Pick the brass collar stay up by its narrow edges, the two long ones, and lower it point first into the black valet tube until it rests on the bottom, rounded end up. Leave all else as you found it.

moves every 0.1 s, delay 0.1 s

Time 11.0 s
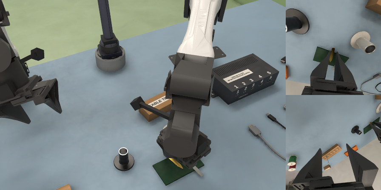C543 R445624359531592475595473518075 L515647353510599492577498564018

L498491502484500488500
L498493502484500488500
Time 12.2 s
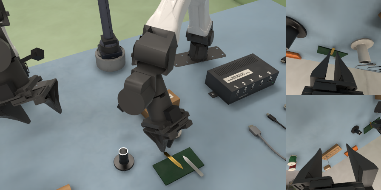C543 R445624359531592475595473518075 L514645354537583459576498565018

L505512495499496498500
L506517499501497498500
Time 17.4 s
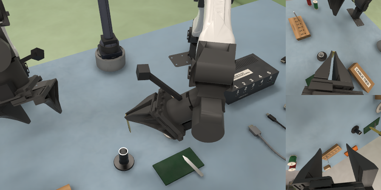C543 R445624359531592475595473518075 L490621359423562511515501599008

hold
hold
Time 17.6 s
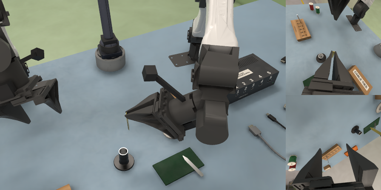C543 R445624359531592475595473518075 L490619359419558511513498599008

hold
hold
L497505493501500502500
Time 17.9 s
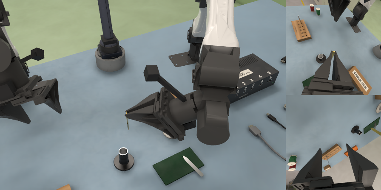C543 R445624359531592475595473518075 L490619359419558511513498599008

L493506487499501502500
L490507482
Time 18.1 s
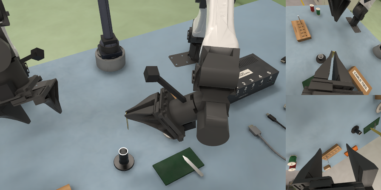C543 R445624359531592475595473518075 L490620357419557512513498599008

L490506481498501502500
L489506481
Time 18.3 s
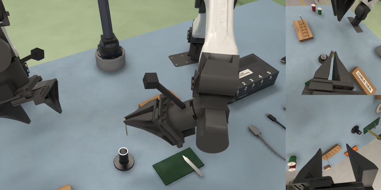C543 R445624359531592475595473518075 L489621354419557511513499599008

L490507482
L492508485499500502500
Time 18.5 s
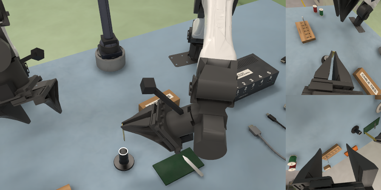C543 R445624359531592475595473518075 L487622351419557511514501599008

L494508490
L496506494
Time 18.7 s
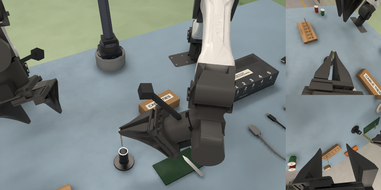C543 R445624359531592475595473518075 L486623349418557510514501599008

hold
hold
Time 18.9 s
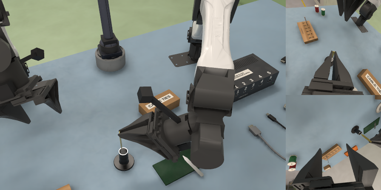C543 R445624359531592475595473518075 L486624349418557510514502599008

hold
L501510499501500500500
L504518500
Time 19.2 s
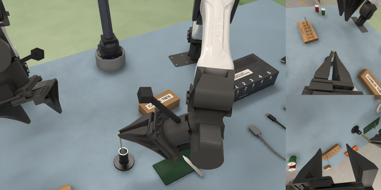C543 R445624359531592475595473518075 L487624349418557510513501599008

L504523501501500499500
L504525501
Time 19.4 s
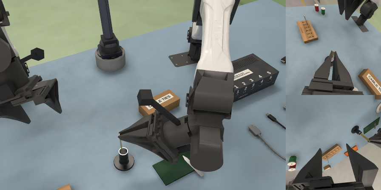C543 R445624359531592475595473518075 L487627349418557510514502599008

L504525500
L504526499
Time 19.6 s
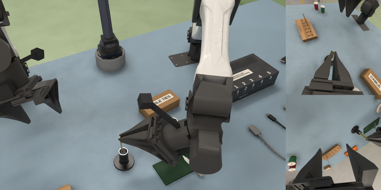C543 R445624359531592475595473518075 L487630349418557510514502599008

L504525500
L504523500
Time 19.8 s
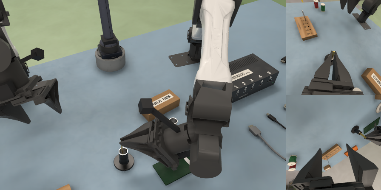C543 R445624359531592475595473518075 L487633349418557510514501599008

L503520500
L503518500
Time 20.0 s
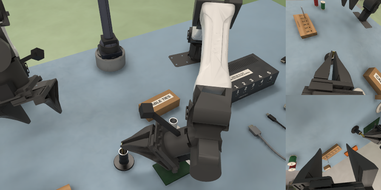C543 R445624359531592475595473518075 L488635349418557510514501599008

L503516500
L503514501
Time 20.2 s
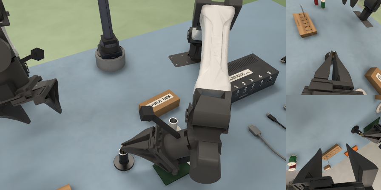C543 R445624359531592475595473518075 L488636348418557510514502599008

L503516501
L503517501
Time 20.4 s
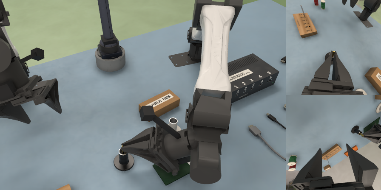C543 R445624359531592475595473518075 L488636348418556510513502599008

hold
hold
L503517502502500498512
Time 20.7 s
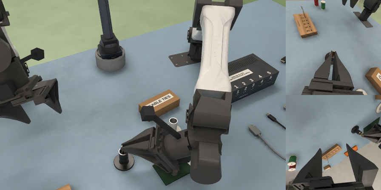C543 R445624359531592475595473518075 L488636348418556510513502599008

hold
L503516501
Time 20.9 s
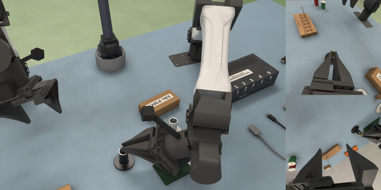C543 R445624359531592475595473518075 L488636349418556510514501599020

hold
L503503498499500499500
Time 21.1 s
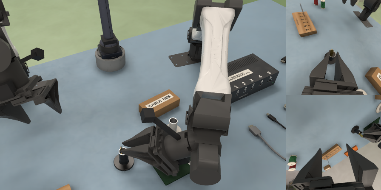C543 R445624359531592475595473518075 L488637349418556511514500599020

L505488494496500500500
L509475492495500501500
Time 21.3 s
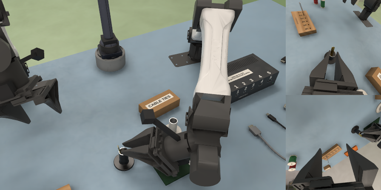C543 R445624359531592475595473518075 L488638349418556511514501599020

L514466492494500501500
L519463494496500501520
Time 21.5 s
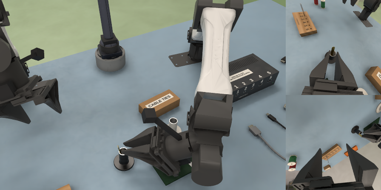C543 R445624359531592475595473518075 L489635348418556510514502599020

L524465496497500500500
L525467496498500500528
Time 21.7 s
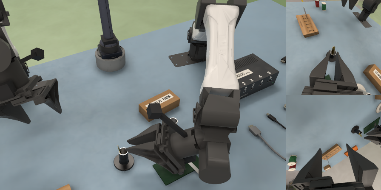C543 R445624359531592475595473518075 L493631347418556510514502599033

L524470496499500500500
L518477497
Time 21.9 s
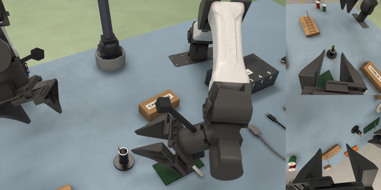C543 R445624359531592475595473518075 L497626347418556510514502599050

L511489498
hold
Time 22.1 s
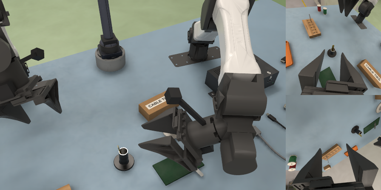C543 R445624359531592475595473518075 L500621346418556509514504599050

hold
hold
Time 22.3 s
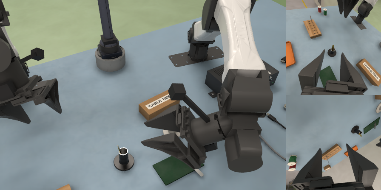C543 R445624359531592475595473518075 L500621347418556510514503599050

L502504499
hold
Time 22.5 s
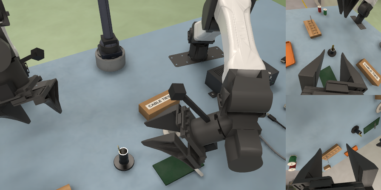C543 R445624359531592475595473518075 L500620347418556509514503599050

hold
hold
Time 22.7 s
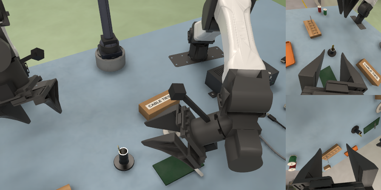C543 R445624359531592475595473518075 L500620347418556510514503599050

hold
hold
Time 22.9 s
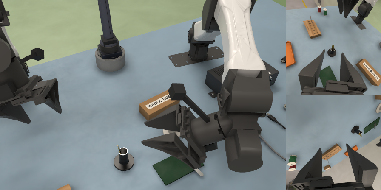C543 R445624359531592475595473518075 L500620347418556510514503599050

hold
